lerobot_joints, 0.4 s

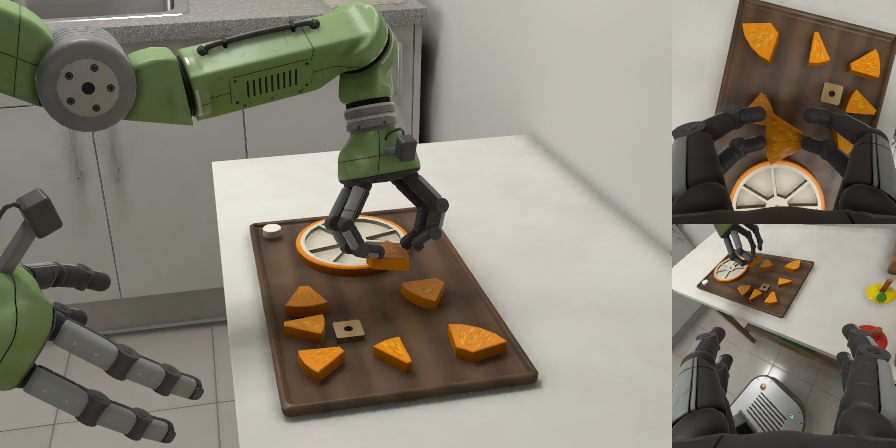R joints -4 -58 31 130 57 -78 75, 333 -45 173, 53 57 -63, 65 -75 -13, 126, tips 18 -74 147, 18 74 147, -18 74 147, -18 -74 147. L joints 23 1 48 49 64 -118 44, 545 286 71, 16 -37 -92, -91 -41 0, 36, tips 18 26 130, 18 -26 131, -18 -27 131, -18 27 131. Torso joints 746. Camera 522 -519 518, -5 89 -45, 100 4 -2
{"right_j1.pos": -4.3, "right_j2.pos": -58.0, "right_j3.pos": 31.4, "right_j4.pos": 130.1, "right_j5.pos": 57.3, "right_j6.pos": -77.9, "right_j7.pos": 75.3, "right_grip.pos": 100, "right_thumb_x.pos": 18.4, "right_thumb_y.pos": -73.8, "right_thumb_z.pos": 146.7, "right_index_x.pos": 18.4, "right_index_y.pos": 73.7, "right_index_z.pos": 146.7, "right_middle_x.pos": -18.4, "right_middle_y.pos": 73.7, "right_middle_z.pos": 146.7, "right_ring_x.pos": -18.4, "right_ring_y.pos": -73.6, "right_ring_z.pos": 146.7, "left_j1.pos": 23.1, "left_j2.pos": 0.9, "left_j3.pos": 47.5, "left_j4.pos": 48.6, "left_j5.pos": 63.8, "left_j6.pos": -118.3, "left_j7.pos": 44.1, "left_grip.pos": 28, "left_thumb_x.pos": 18.4, "left_thumb_y.pos": 25.8, "left_thumb_z.pos": 130.4, "left_index_x.pos": 18.4, "left_index_y.pos": -25.8, "left_index_z.pos": 130.7, "left_middle_x.pos": -18.4, "left_middle_y.pos": -27.4, "left_middle_z.pos": 131.3, "left_ring_x.pos": -18.4, "left_ring_y.pos": 27.2, "left_ring_z.pos": 131.2, "t1.pos": 746.0}

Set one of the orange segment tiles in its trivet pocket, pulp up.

{"right_j1.pos": -4.3, "right_j2.pos": -58.3, "right_j3.pos": 31.9, "right_j4.pos": 130.5, "right_j5.pos": 57.4, "right_j6.pos": -78.6, "right_j7.pos": 76.1, "right_grip.pos": 100, "right_thumb_x.pos": 18.4, "right_thumb_y.pos": -73.8, "right_thumb_z.pos": 146.7, "right_index_x.pos": 18.4, "right_index_y.pos": 73.6, "right_index_z.pos": 146.7, "right_middle_x.pos": -18.4, "right_middle_y.pos": 73.6, "right_middle_z.pos": 146.7, "right_ring_x.pos": -18.4, "right_ring_y.pos": -73.6, "right_ring_z.pos": 146.7, "left_j1.pos": 32.1, "left_j2.pos": 1.3, "left_j3.pos": 47.9, "left_j4.pos": 48.8, "left_j5.pos": 61.3, "left_j6.pos": -114.9, "left_j7.pos": 50.2, "left_grip.pos": 28, "left_thumb_x.pos": 18.4, "left_thumb_y.pos": 25.7, "left_thumb_z.pos": 130.4, "left_index_x.pos": 18.4, "left_index_y.pos": -25.6, "left_index_z.pos": 130.9, "left_middle_x.pos": -18.4, "left_middle_y.pos": -22.3, "left_middle_z.pos": 129.3, "left_ring_x.pos": -18.4, "left_ring_y.pos": 22.2, "left_ring_z.pos": 129.0, "t1.pos": 741.7}
